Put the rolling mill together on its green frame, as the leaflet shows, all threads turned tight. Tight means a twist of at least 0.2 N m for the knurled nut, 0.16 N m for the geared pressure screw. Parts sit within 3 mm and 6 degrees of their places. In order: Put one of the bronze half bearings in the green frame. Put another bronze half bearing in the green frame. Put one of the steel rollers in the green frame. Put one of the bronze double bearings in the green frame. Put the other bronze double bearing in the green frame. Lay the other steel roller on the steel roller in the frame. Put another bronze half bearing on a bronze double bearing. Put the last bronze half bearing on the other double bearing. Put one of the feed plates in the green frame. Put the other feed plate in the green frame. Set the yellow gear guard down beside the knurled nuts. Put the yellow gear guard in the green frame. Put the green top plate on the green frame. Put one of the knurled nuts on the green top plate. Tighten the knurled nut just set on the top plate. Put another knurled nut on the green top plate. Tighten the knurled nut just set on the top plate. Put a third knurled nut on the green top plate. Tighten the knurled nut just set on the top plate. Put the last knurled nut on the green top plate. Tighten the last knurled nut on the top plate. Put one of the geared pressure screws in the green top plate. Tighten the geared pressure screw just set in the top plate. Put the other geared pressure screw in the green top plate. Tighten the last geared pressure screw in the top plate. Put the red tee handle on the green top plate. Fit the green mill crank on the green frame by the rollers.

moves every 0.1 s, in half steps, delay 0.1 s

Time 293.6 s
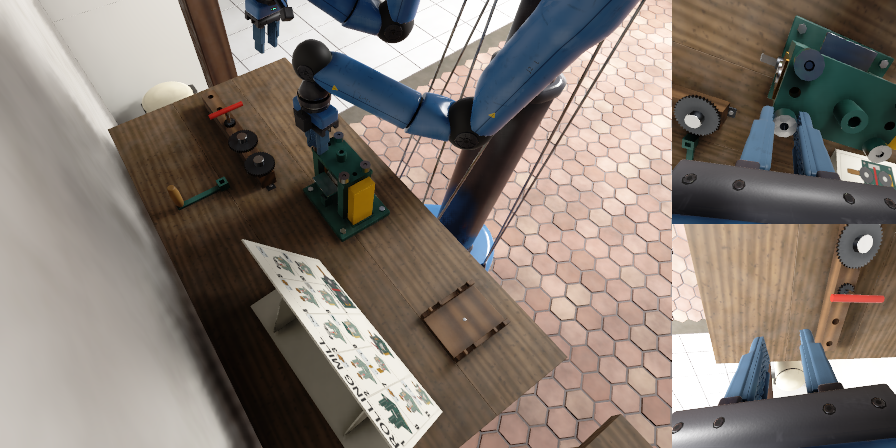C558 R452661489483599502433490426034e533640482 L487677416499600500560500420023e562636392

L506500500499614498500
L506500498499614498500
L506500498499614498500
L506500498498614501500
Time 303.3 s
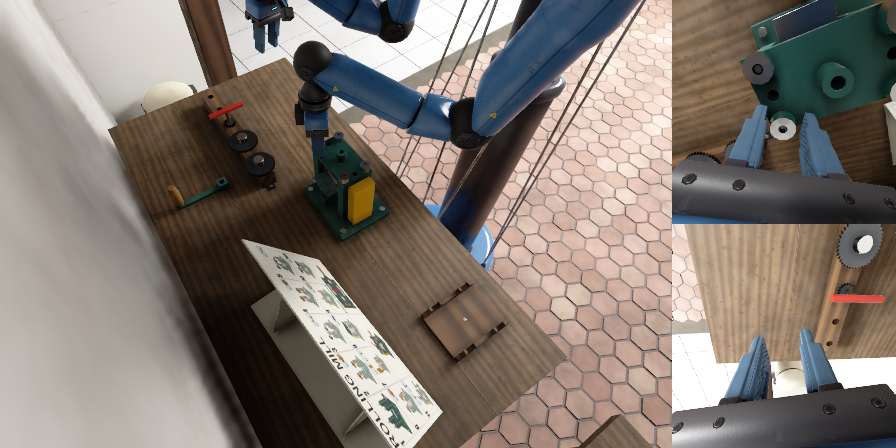C558 R452661489483599502433490426034e533640482 L487678416500600500515500401035e562636392

L500500500500384500500
L501500502500386500500
L501500502502386499500
L500500500502386499500
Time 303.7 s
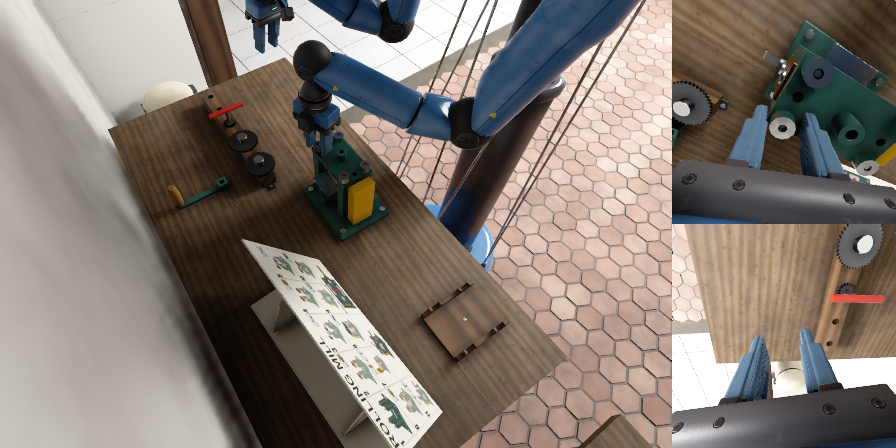C558 R452661489483599502433490426034e533640482 L487678416500600500586500448035e562636392

L499500498500386500500
L500498500500386500500
L500498500500386500500
L500500500500392500465
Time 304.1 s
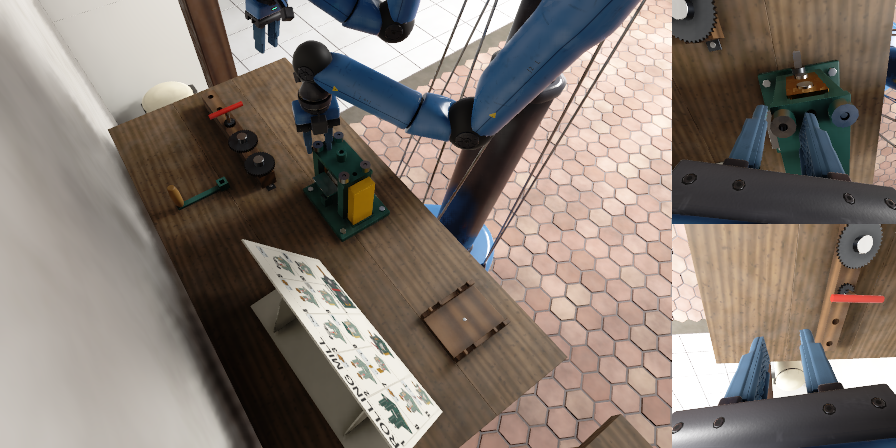C558 R452661489483599502433490426034e533640482 L487678416500600500595500532035e562636392

L500500500500432500500
hold
hold
hold
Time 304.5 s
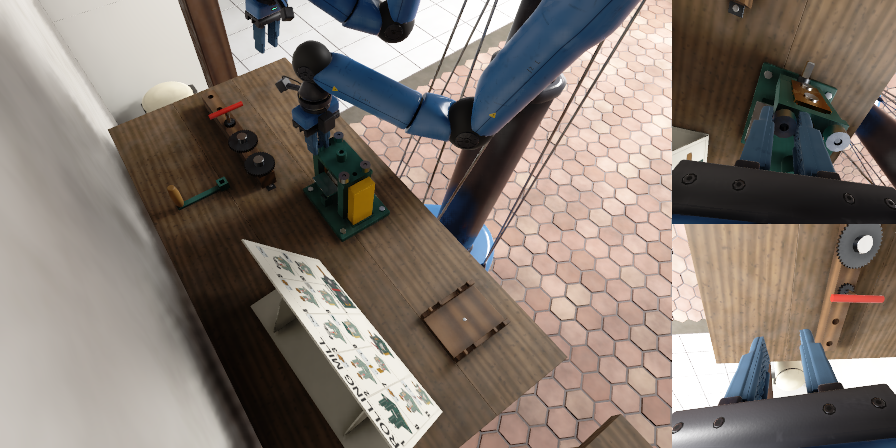C558 R452661489483599502433490426034e533640482 L487678416500600500574500567024e562636392

hold
L502500499500508500500
L502500499500548500500
L502500501500592500500
L502500501500612500500
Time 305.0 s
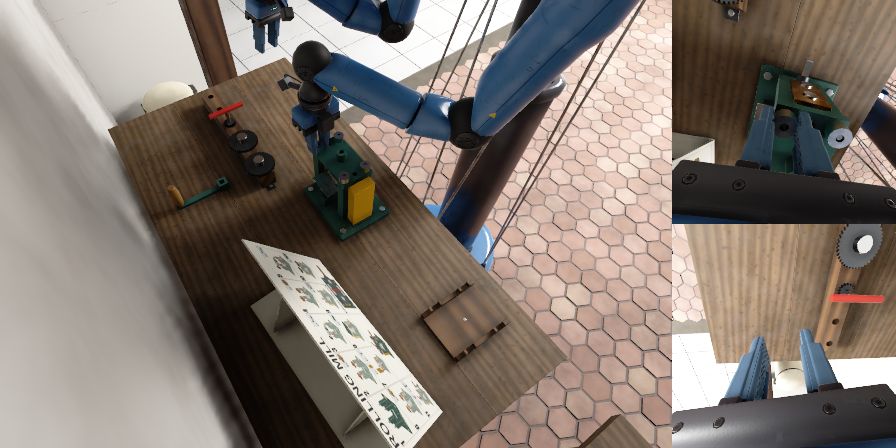C558 R452661489483599502433490426034e533640482 L487678416500600500584500555023e562636392

L502500501500614500500
L502500501500614500500
L502500501500614500500
L504500501500614500500
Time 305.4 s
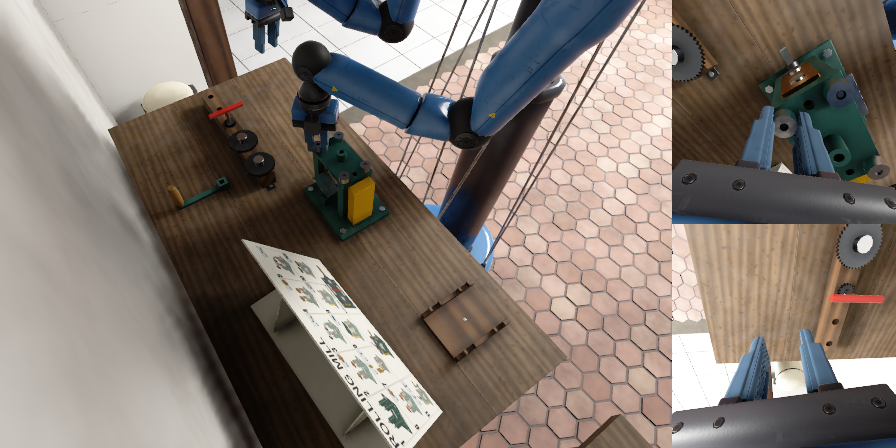C558 R452661489483599502433490426034e533640482 L487678416500600500596500473023e562636392

L504500501500616500500
L504500501500616500500
L504500499500614500500
L504500499500614500500
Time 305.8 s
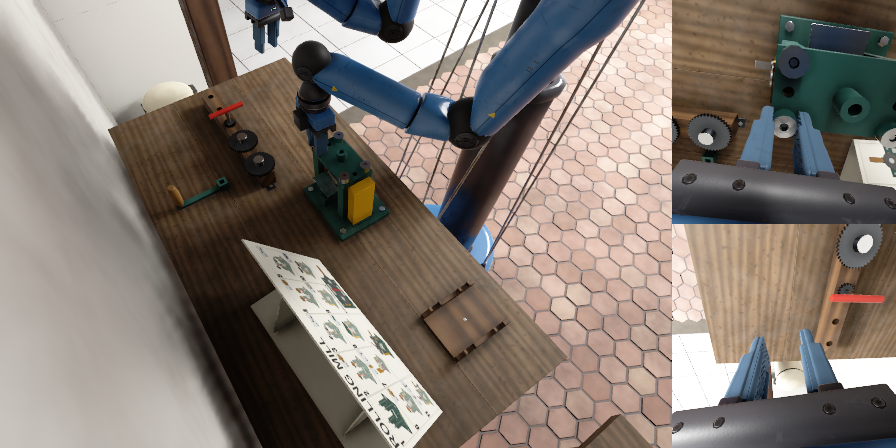C558 R452661489483599502433490426034e533640482 L487678416500600500541500409023e562636392

L506500498500614500500
L506500498500614500500
L506500498500614500500
L503500497500616500500
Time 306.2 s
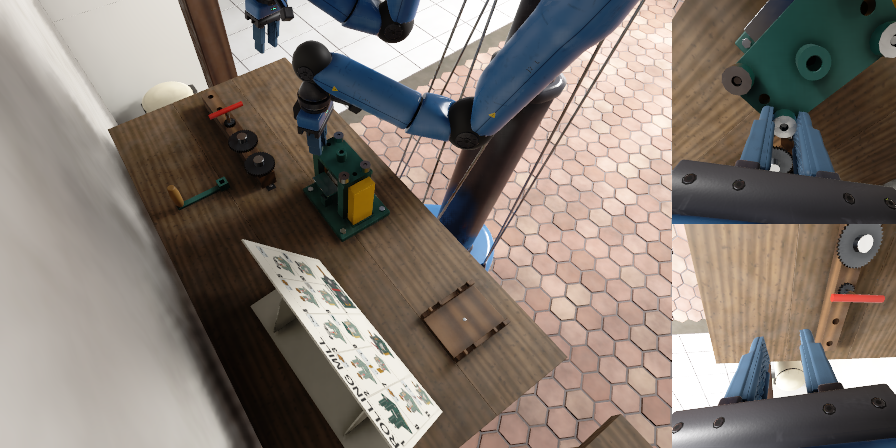C558 R452661489483599502433490426034e533640482 L487678416500600500457500410023e562636392

L503500497500616500500
L503500497498614501500
L503500497498614501500
L503500497498616501500
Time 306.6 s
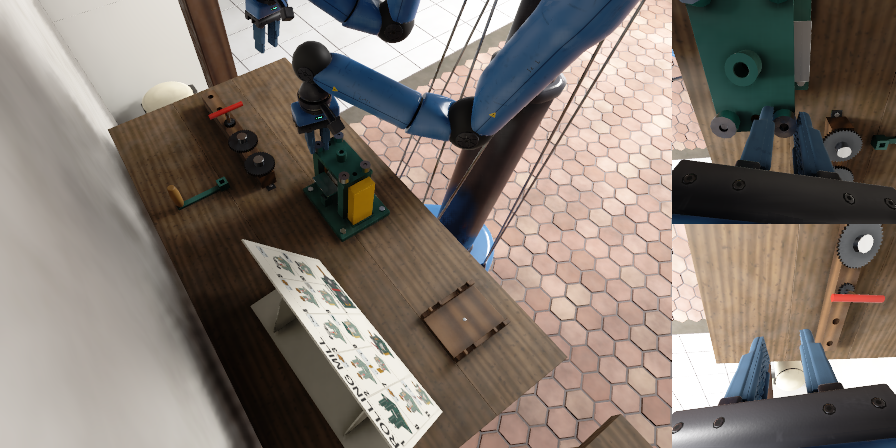C558 R452661490483599501433490426034e533640482 L487678416500600500403500475023e562636392

L503500497498614501500
L501500498500614500500
L501500498500614500500
L501500498500614500500
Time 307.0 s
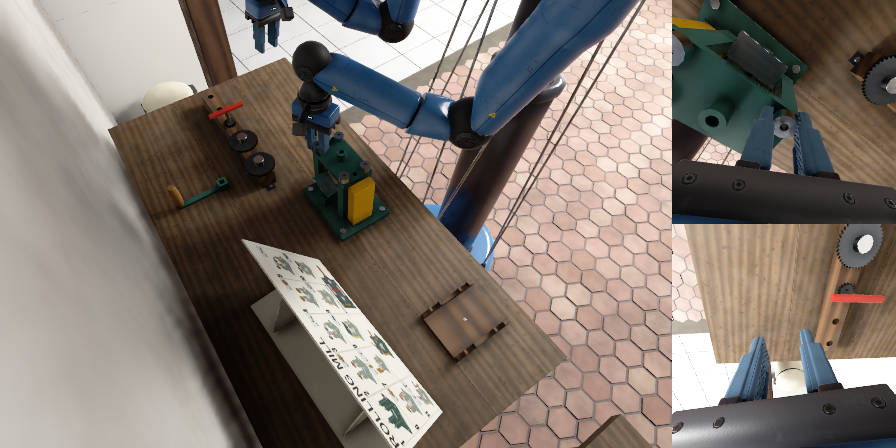C558 R452661489483599501433490426034e533640482 L487678416500600500419500559023e562636392

L501500498500606500512
L501500498500566500500
L501500498500524500500
hold
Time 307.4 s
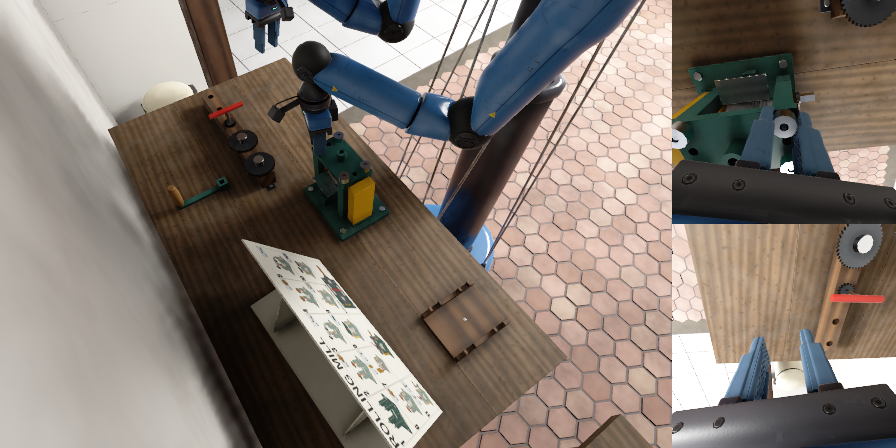C558 R452661489483599502433490426034e533640482 L487678416500600500477500597023e562636392

hold
hold
L500498500501490502500
L500498500500450500500
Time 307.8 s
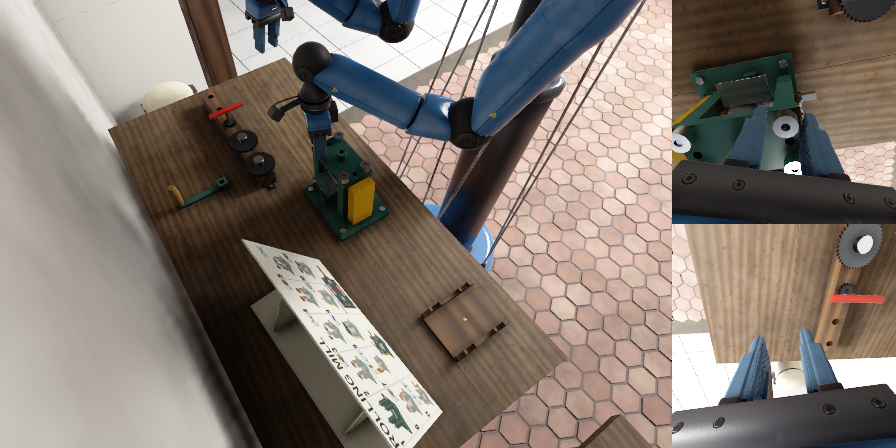C558 R452661489483599502433490426034e533640482 L487678416500600500479500598035e562636392

L500500500500408500500
L500500500500390500500
L500500500500388500500
L500498500500386500500
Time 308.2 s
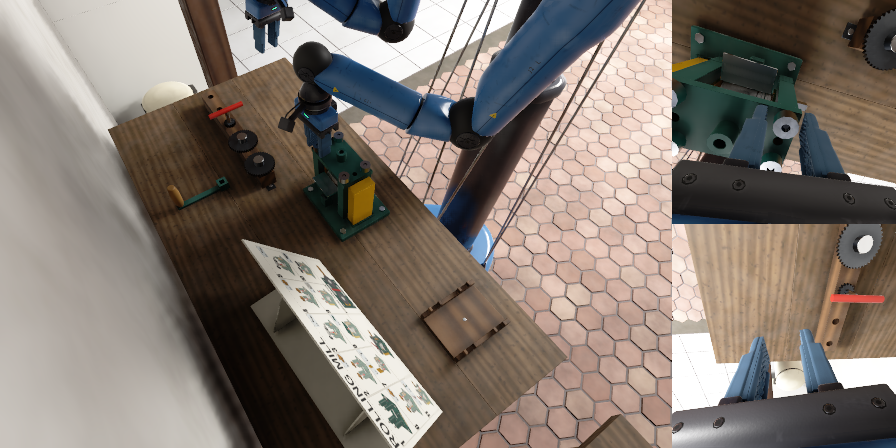C558 R452661489483599502433490426034e533640482 L487678416500600500429500570035e562636392

L500498500500386500500
L502500499500386500500
L502500499500384500500
L501500502500384500500
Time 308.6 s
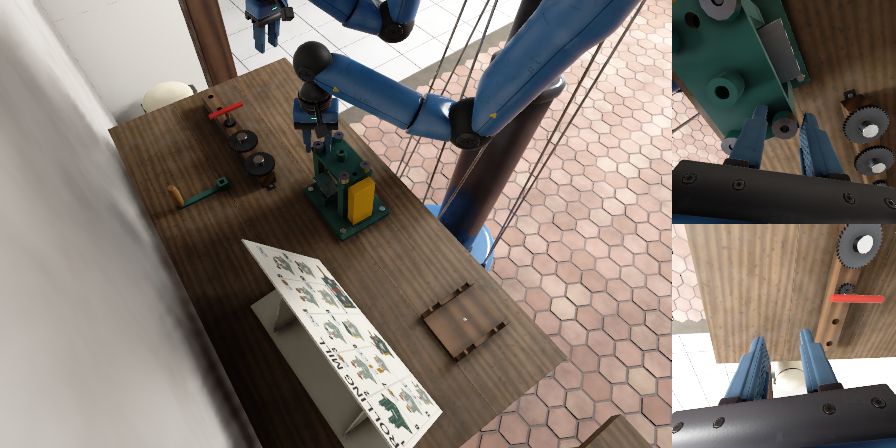C558 R452661489483599502433490426034e533640482 L487678415500600500400500491035e562636392

L501500502500386500500
L500500500502386499500
L500500500502386499500
L500498500500386500500
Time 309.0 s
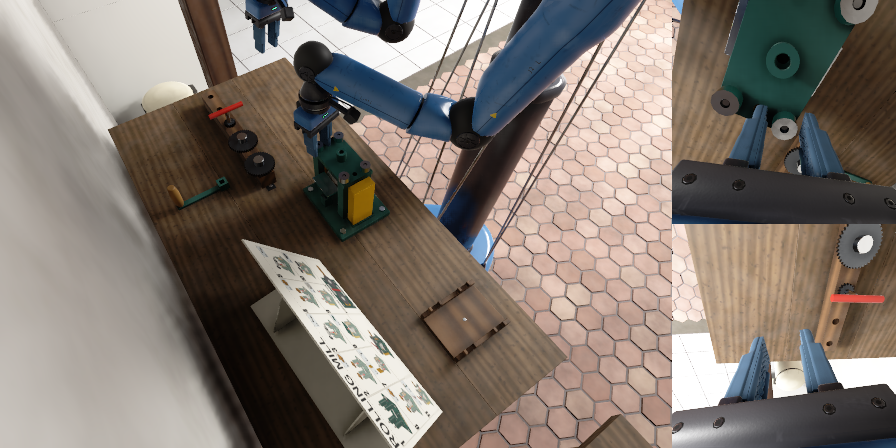C558 R452661489483599502433490426034e533640482 L487678416500600500443500418035e562636392

L500498500500386500500
L501500502500386500500
L501500502500386500500
L500500500502386499500
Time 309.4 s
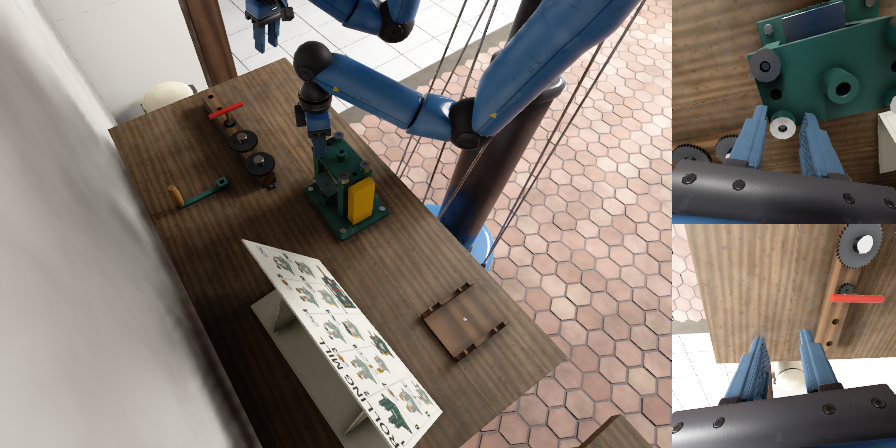C558 R452661489483599502433490426034e533640482 L487678416500600500526500403035e562636392

L500500500502386499500
L500500500500384500500
L500498500500384500500
L500498500500386500500
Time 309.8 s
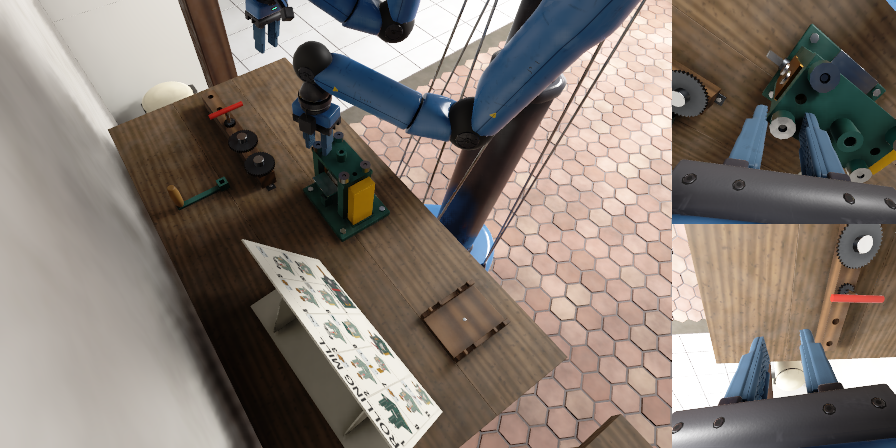C558 R452661489483599502433490426034e533640482 L487678416500600500591500458035e562636392

L500500500500386500500
L500500500500386500500
L500500500500394500465
L500500500500434500500
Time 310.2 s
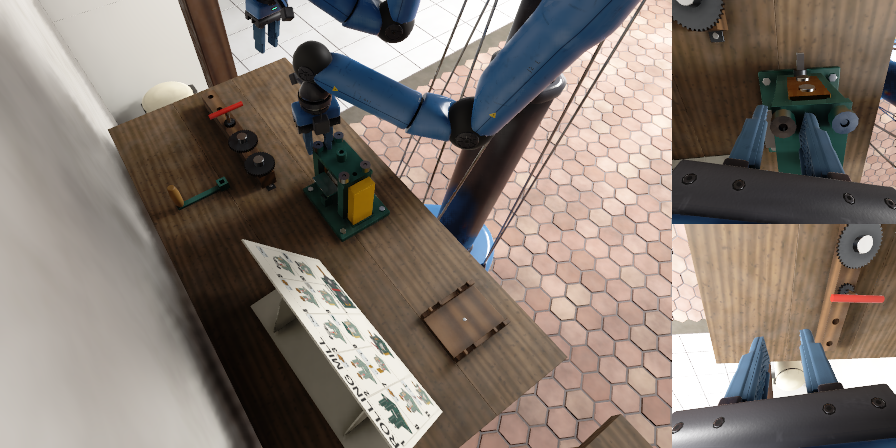C558 R452661489483599502433490426034e533640482 L487678416500600500590500543035e562636392

hold
hold
L502498499500500500500
hold
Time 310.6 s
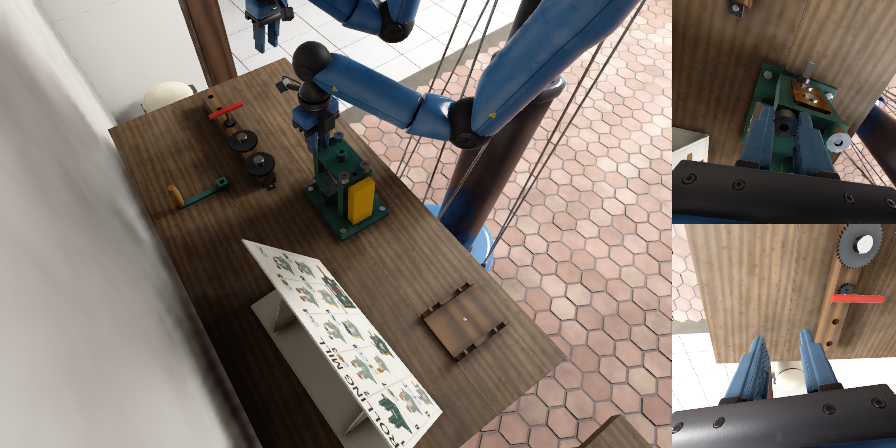C558 R452661489483599502433490426034e533640482 L487678416500600500574500567023e562636392

hold
hold
hold
L502498499500548500500
L502498501500598500500
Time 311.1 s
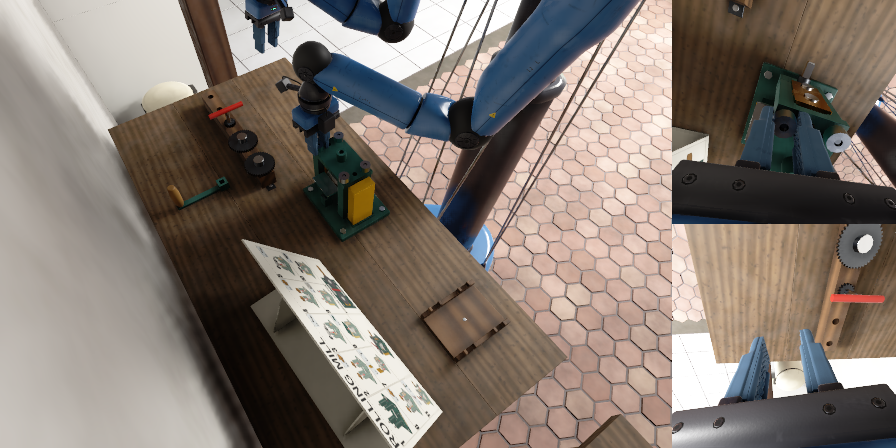C558 R452661489483599502433490426034e533640482 L487678416500600500577500563023e562636392

L502498501500614500500
L502498501500614500500
L502498501500614500500
L504498501500614500500
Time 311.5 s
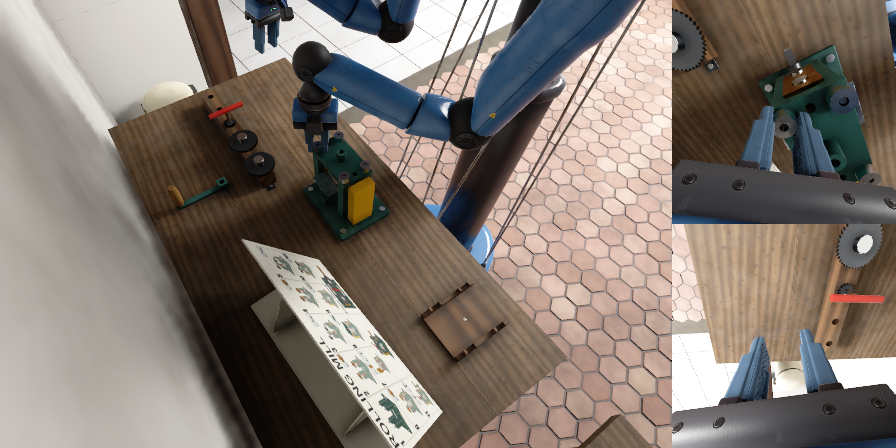C558 R452661489483599502433490426034e533640482 L487678416500600500599500483023e562636392

L504498501500614500500
L504498501500616500500
L504498501500616500500
L504498499500616500500
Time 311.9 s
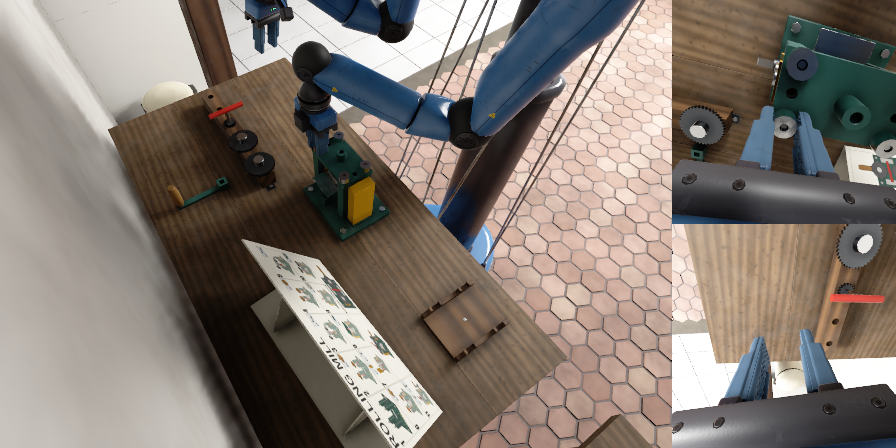C558 R452661489483599502433490426034e533640482 L487678416500600500551500414023e562636392

L504498499500614500500
L504498499500614500500
L504498499500616500500
L504498499500614500500
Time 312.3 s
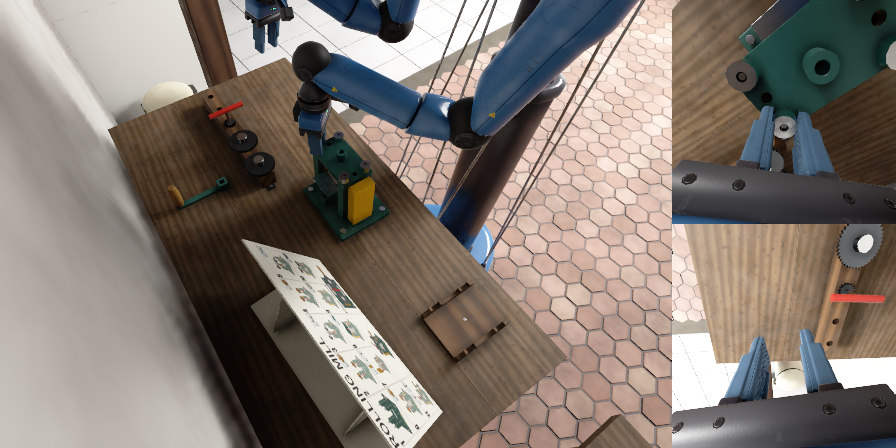C558 R452661489483599502433490426034e533640482 L487678416500600500466500406023e562636392

L503498497500614500500
L503498497500614500500
L503498497500614500500
L503498497500616500500
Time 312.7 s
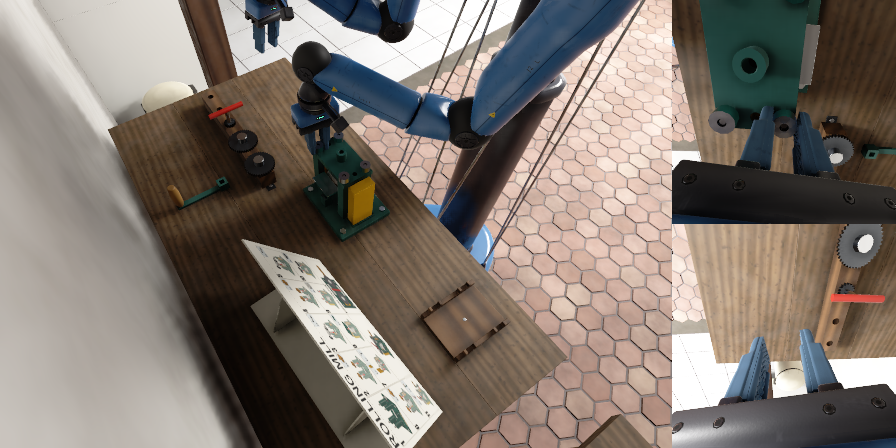C558 R452661490483599501433490426034e533640482 L487678416500600500406500465023e562636392

L503498497500616500500
L503498497500614500500
L501498498501614502500
L501498498501614502500
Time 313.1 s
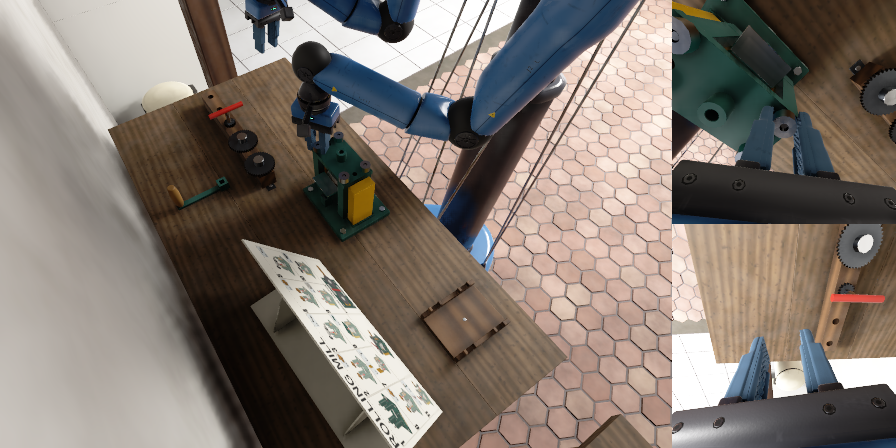C558 R452661489483599501433490426034e533640482 L487678416500600500413500549023e562636392

L501498498500614500500
L501498498500606500512
L501498498500566500500
L501498498500524500500
